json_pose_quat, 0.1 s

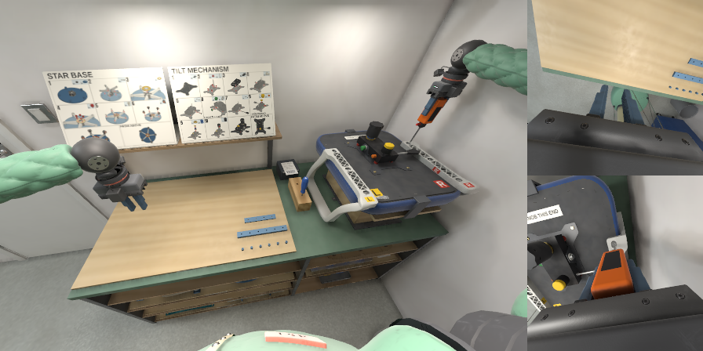R 820 -814 1205, 1 -1 -100, 8 -100 1, 42. L 537 368 1060, 0 0 -100, 6 -100 0, 26. Base. Head -6 43. Camera 146 -11 1532, 72 -7 -69, -10 -100 0
{"right": {"position": [0.820, -0.814, 1.205], "rotation": [0.006, 0.999, 0.041, 0.005], "gripper": 0.042}, "left": {"position": [0.537, 0.368, 1.060], "rotation": [0.002, -1.000, -0.031, 0.002], "gripper": 0.026}, "base": [0.000, 0.000, 0.000], "head": [-0.100, 0.749]}

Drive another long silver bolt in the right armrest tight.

{"right": {"position": [0.782, -0.822, 1.224], "rotation": [0.006, 0.999, 0.037, 0.008], "gripper": 0.032}, "left": {"position": [0.536, 0.369, 1.060], "rotation": [0.002, -1.000, -0.031, 0.001]}, "base": [0.000, 0.000, -0.001]}
